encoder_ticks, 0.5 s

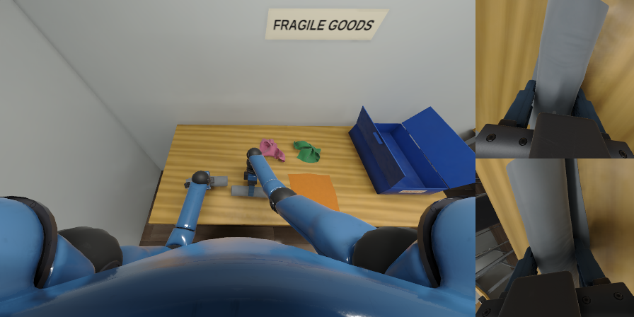R joints -15 27 46 11 -105 -70, 426 -76 33, -56 4 -83, 82 -7 -56, 55. L joints -9 -5 93 -5 -69 -75, 478 175 37, 35 3 -94, -93 -9 -35, 56. Torso joints 790. Base. Head 0 58. Camera 98 0 902, 53 0 -85, 0 -100 0
1873,2352,2573,2177,851,1251,55,1950,1997,3110,1987,1261,1198,56,790,0,0,2048,2047,2707

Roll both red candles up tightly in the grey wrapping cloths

1872,2350,2568,2175,860,1250,47,1978,2123,2998,2049,1011,1158,48,790,0,0,2048,2047,2707
